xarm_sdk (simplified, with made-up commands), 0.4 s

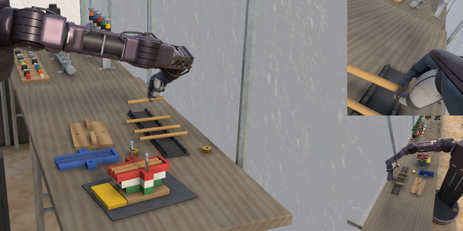R 525 -346 86, -21 28 -94, 81 59 0, 1, tips 13 30 104, 14 49 105, 6 38 53, -8 34 48, -18 34 44. Base. Camera -1139 -859 676, 91 23 -35, 26 -97 2
arm.set_servo_cartesian([524.9, -346.5, 85.9, -179.9, -20.4, 125.8])
arm.set_gripper_position(11)
arm.move_thumb(13.0, 29.6, 103.8)
arm.move_index(14.3, 48.9, 104.9)
arm.move_middle(5.6, 37.6, 53.1)
arm.move_ring(-8.1, 34.0, 48.4)
arm.move_little(-17.9, 33.6, 44.1)
base.move(0.0, 0.0, 0.0)

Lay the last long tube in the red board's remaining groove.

arm.set_servo_cartesian([524.6, -346.6, 160.4, -179.9, -20.6, 125.8])
arm.set_gripper_position(0)
arm.move_thumb(14.6, 39.5, 100.7)
arm.move_index(15.3, 39.9, 101.7)
arm.move_middle(5.6, 37.8, 52.6)
arm.move_ring(-8.2, 34.3, 47.8)
arm.move_little(-18.0, 34.8, 42.9)
base.move(0.1, 0.1, 0.0)
